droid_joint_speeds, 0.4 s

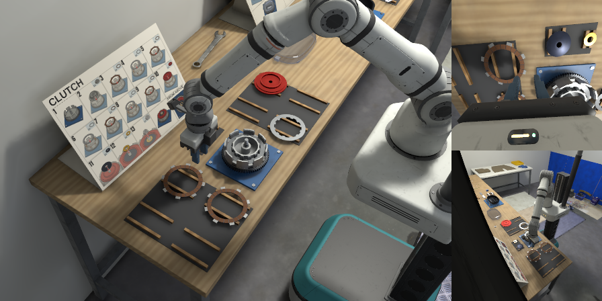R joints -36 45 92 -1 42 35, 555 353 80, 0 0 -100, 3 -100 0, 30. Torso joints 591. Base. Camera 43 1013 1118, 34 -53 -77, -83 -56 2

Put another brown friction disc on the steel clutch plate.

[0.00, 0.20, -0.14, 0.00, -0.07, 0.00, 0.72, 0.000, 0.000, 0.000, 0.000]
